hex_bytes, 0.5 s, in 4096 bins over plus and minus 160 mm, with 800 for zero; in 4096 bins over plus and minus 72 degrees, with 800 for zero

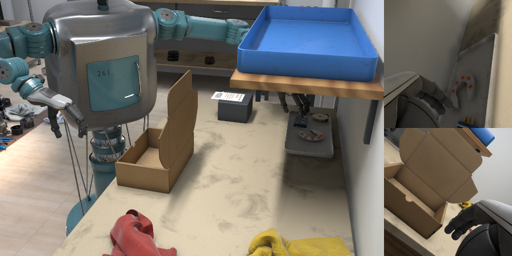R -336 487 994, 23 97 -9, 90 -25 -36, 71, tips 15 4 125, 21 89 126, 4 90 125. L 355 562 1305, 29 96 0, -54 16 83, 59, tips 15 -10 124, 21 -84 126, 4 -84 125. Base. Camera 621, 0 43 90, 100 1 0

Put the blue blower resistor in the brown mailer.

8008008008008008004358008008008008008008008008006BA78B88E71E81648B60E800800800800800800800800800800800800
